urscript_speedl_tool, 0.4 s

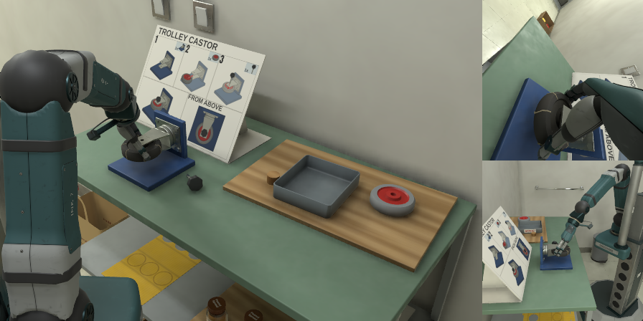R -252 612 1070, 34 93 16, -42 0 91, 94, tips 14 -9 124, 21 100 125, 4 100 126. Base. Camera 1550, 0 52 85, 100 -1 0

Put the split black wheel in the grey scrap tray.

speedl(in_tool([0.092, -0.048, -0.039, -0.05, 0.00, -0.13]), a=5)
rq_move(43)
set_thumb([0.000, 0.000, 0.000])
set_index([0.000, 0.000, 0.000])
set_middle([0.000, 0.000, 0.000])
set_base([0.000, 0.000, 0.000])
